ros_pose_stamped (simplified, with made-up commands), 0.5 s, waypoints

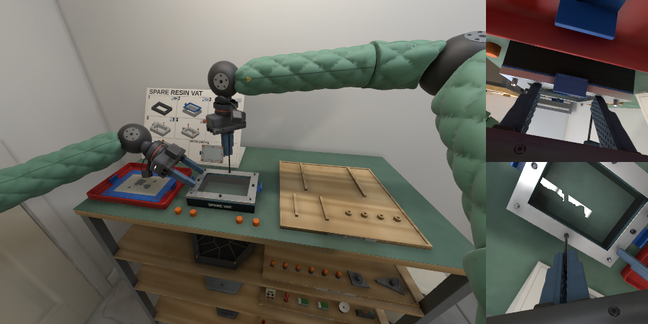R 656 -26 119, -1 0 -100, -48 88 1, 3. L 618 79 55, -23 -80 -56, 96 -28 0, 60. Base. Camera 149 -10 379, 85 -11 -51, -13 -99 0
right_pose: {position: {x: 0.6559, y: -0.0257, z: 0.1187}, orientation: {x: 0.247, y: -0.969, z: -0.003, w: 0.006}}
right_gripper: {position: 0.0033}
left_pose: {position: {x: 0.6177, y: 0.0789, z: 0.0548}, orientation: {x: 0.707, y: 0.530, z: -0.375, w: 0.282}}
left_gripper: {position: 0.0602}
base: {forward: 0.0000, left: 0.0000, turn_left: 0.000}

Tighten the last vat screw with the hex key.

right_pose: {position: {x: 0.6567, y: -0.0252, z: 0.1158}, orientation: {x: 0.176, y: -0.984, z: 0.003, w: 0.006}}
right_gripper: {position: 0.0000}
left_pose: {position: {x: 0.6175, y: 0.0778, z: 0.0476}, orientation: {x: 0.710, y: 0.531, z: -0.370, w: 0.276}}
